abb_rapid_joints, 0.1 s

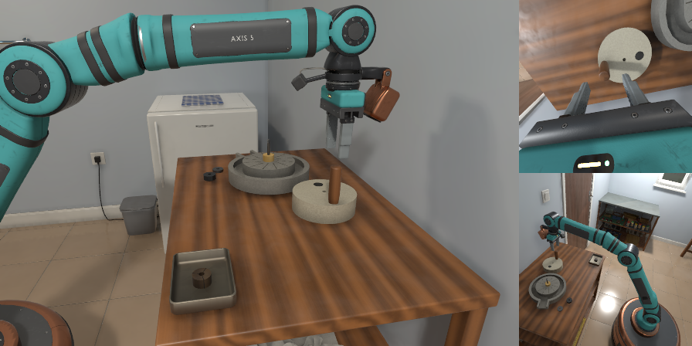R joints 14 31 56 0 93 -3, 927 -218 971, 0 1 -100, 19 98 1, 59. Camera 537 -803 1185, 32 87 -37, 94 -35 -1
MoveAbsJ [14.2,30.9,56.0,0.5,93.0,-3.3], vmax, fine, tool0;
g_MoveTo 59.0;

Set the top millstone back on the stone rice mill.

MoveAbsJ [14.3,30.9,56.9,0.2,92.0,-3.5], vmax, fine, tool0;
